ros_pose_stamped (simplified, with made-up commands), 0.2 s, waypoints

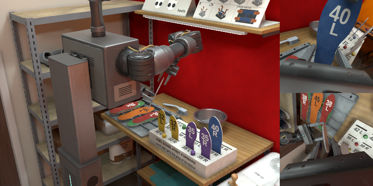R 528 99 1065, -24 35 -91, 51 -75 -42, 32. L 500 159 951, 50 -75 -42, -81 -58 6, 68. Base. Camera -682 -1155 1722, 59 71 -39, 76 -65 -4
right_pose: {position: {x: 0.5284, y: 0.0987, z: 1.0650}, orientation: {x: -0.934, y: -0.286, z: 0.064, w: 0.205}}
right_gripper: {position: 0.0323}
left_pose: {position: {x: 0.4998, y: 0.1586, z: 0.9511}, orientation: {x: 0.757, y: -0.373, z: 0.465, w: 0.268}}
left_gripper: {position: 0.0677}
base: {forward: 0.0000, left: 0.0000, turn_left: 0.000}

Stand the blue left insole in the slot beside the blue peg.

right_pose: {position: {x: 0.5281, y: 0.0995, z: 1.0632}, orientation: {x: -0.934, y: -0.286, z: 0.063, w: 0.206}}
left_pose: {position: {x: 0.4997, y: 0.1585, z: 0.9512}, orientation: {x: 0.757, y: -0.373, z: 0.465, w: 0.268}}
left_gripper: {position: 0.0597}
